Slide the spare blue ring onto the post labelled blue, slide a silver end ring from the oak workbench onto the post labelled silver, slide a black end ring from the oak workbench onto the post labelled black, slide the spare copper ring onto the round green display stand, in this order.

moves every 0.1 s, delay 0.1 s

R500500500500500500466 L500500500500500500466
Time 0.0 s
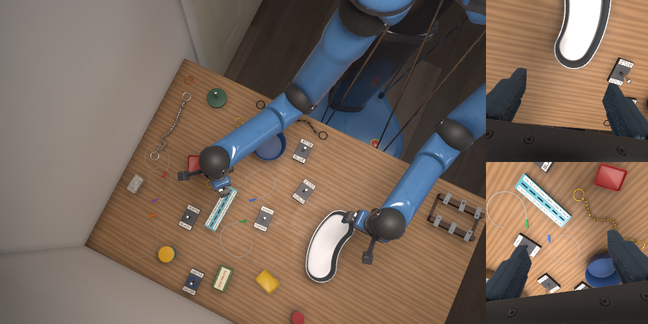C581 R478825286497600494460505592094e537793339 L582825251497600497412499548094e635784311

R498498493499499502500 L501497498500486502500
R495494483498497504500 L501494495499465504500
R491491473498496506500 L502492492500453505500
R489489466497495508500 L503491491500450506500
R487487459496495509500 L502491491501449507500
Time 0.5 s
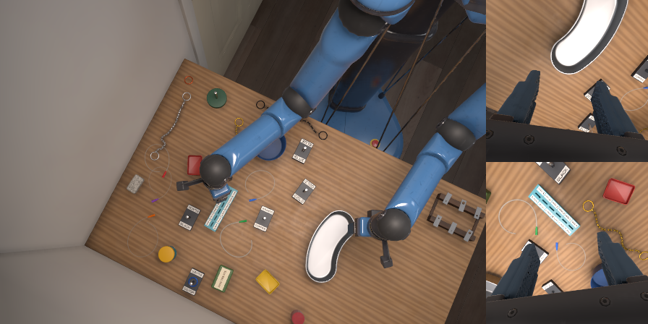C581 R475822277491599490456504590064e535792336 L583822248493600494400493496060e636784311

R485487456495495510500 L502491491502449508500
R484486454495495511500 L502490490502450509500
R485485453494495511500 L503489490502451510500
R485485453494495511500 L503489490503451511500
R485485454494495511500 L502489490505451512500
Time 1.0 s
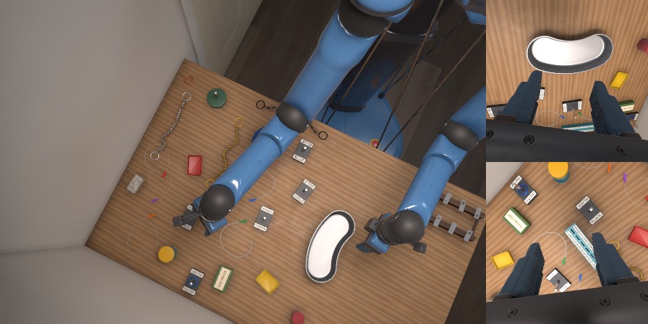C581 R468815252474594479446503584060e531786324 L584817243485598486450481416060e639785311

R485485454494496511500 L503489490506451513500
R485485454493496510500 L503489490507452514500
R485485453493496510500 L502489490508452514500
R484486454493496511500 L503489489508453514500
R485486455493496510500 L503489489509453515500
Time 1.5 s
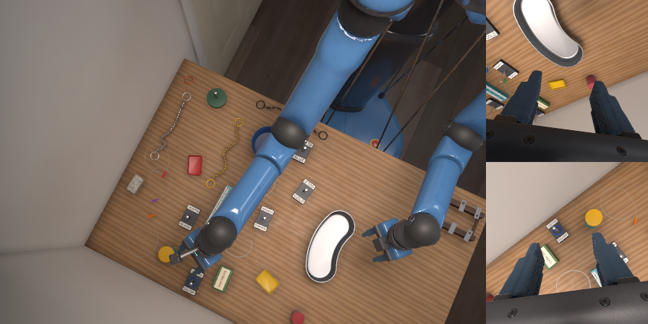C581 R460807225458584466439502579060e528778311 L586810237475595479543492410060e641786310

R486486458494497509500 L502489490511453516500
R488488464495498509500 L502488490512454517500
R490491471495498507500 L503489490512455518500
R494494482496498504500 L503489491513456518500
R498496493 L503489491515456518500
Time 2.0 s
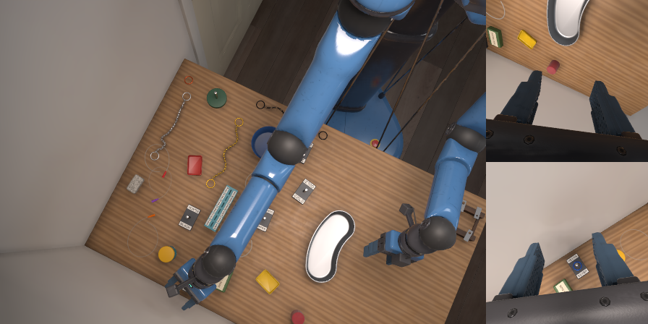C581 R454801205449573456435500576060e525767300 L587805231466590473593529478060e644786309

L502489490516456519500
L503489490516456520500
L503489490517458520500
L503489490518459520500
L503489490519459521500
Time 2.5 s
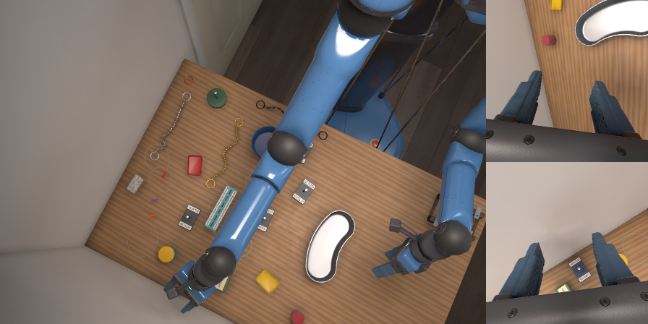C581 R453800204448573455435501576060e524766299 L589798226457585468559553561060e646786308

L503490491520459521500
L502491492521459521500
L502491492522460522500
L502491492523461522500
L503491492524462522500
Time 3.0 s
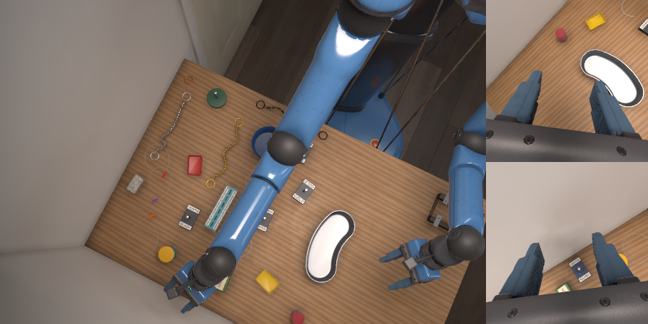C581 R453800204448573455435501576060e524766299 L590793221450578464475527593060e648786306

L502493494518472517500
L501497498508488507500
hold
hold
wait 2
R500501500 L500501500
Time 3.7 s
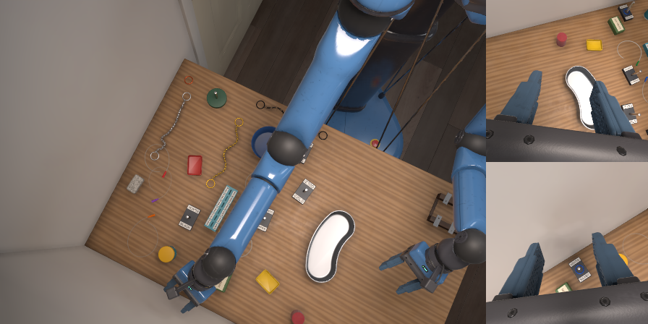C581 R453800204448573455435501576060e524766299 L591791219447576463443500582060e649785305

R500505500e500505500 L500505500e500505501
R500510500e500511500 L500510500e500511501
R500514501e500516500 L500514500e500516500
R500518500e500519500 L500518500e500519501
R500523500e501520500 L500522500e501521502
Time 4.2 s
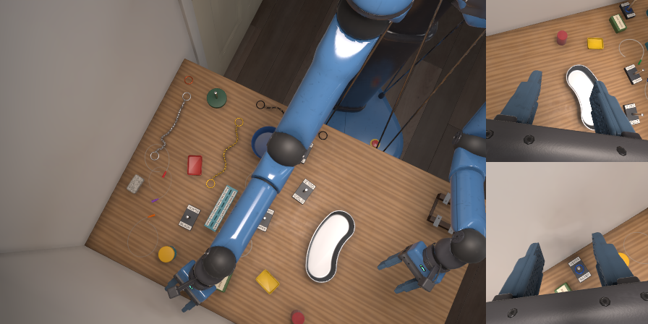C581 R453805204448573455435501576060e524770299 L591795219447576463443500582060e649789305

R500524500e501520500 L500525500e501521503
R500521500e501520500 L500522501e501521502
R500520501e500520500 L500520501e500521501
R500520501e501520500 L500519500e500520501
R500519500e501519500 L500518500e500519500
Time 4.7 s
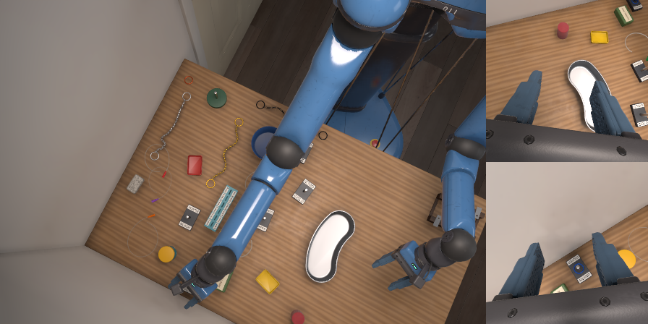C581 R453817204448573455435500576060e524782299 L591808219447576463443500582060e649801306

R500517500e500519499 L500517500e500519500
R501518500e501520500 L500519500e500520500
R501520500e501520500 L500520500e500521501
R500520500e500520500 L501519500e500520501
R500519500e500520500 L501519500e500520501
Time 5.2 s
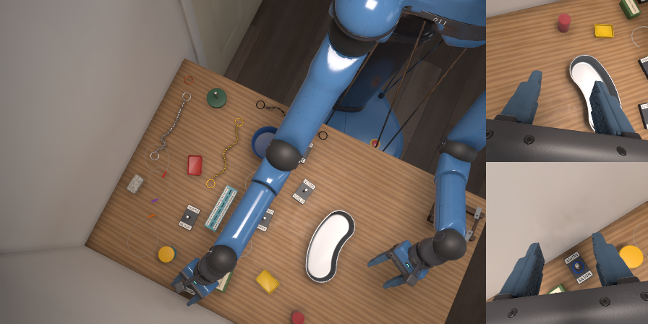C581 R453829204448573455435501576060e525793299 L591819219447576463443500582060e649812306

R500518501e500520500 L500519500e500520500
R500519501e500520500 L500520501e500520501
R500518500e500519500 L500518501e500520500
R500520500e500520499 L500519500e500520500
R500520500e500520500 L500519500e500520500
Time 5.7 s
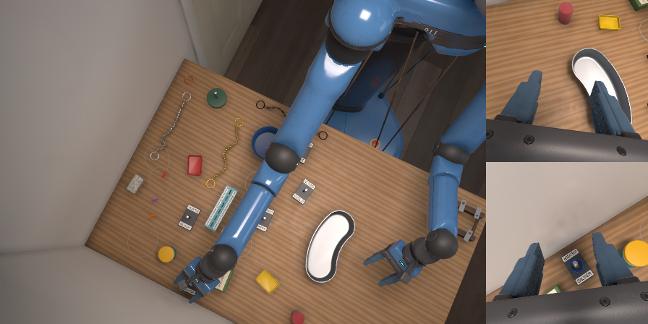C581 R453839204448573455435501576060e524804299 L591830219447576463443500582060e650823306

R500520500e500520500 L500520500e500520501
R500519500e500520500 L500519500e500520501
R500519501e501520500 L500519500e500520500
R500518501e501520500 L500519500e500520500
R500517500e500520500 L500518501e500520500
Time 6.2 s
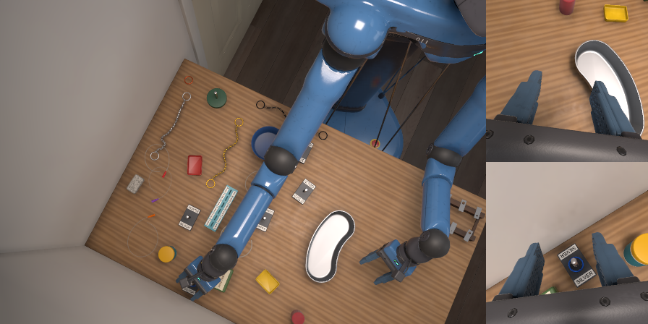C581 R453851204448573455435501576060e524815299 L591841218447576463443500582060e649834306

R500515500e500520499 L500515501e499520499
R501510500e500515499 L500510500e499515498
R500505500e500507499 L500505500e500507499
R500501500
hold
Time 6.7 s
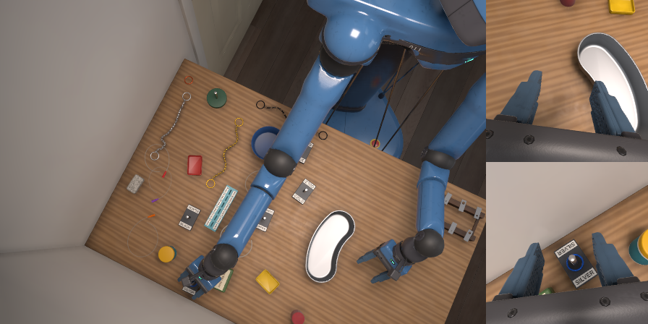C581 R453858204448573455435501576060e524824299 L591848218447576463443500582060e649843305

hold
hold
hold
R500512500500500500481
R499524500
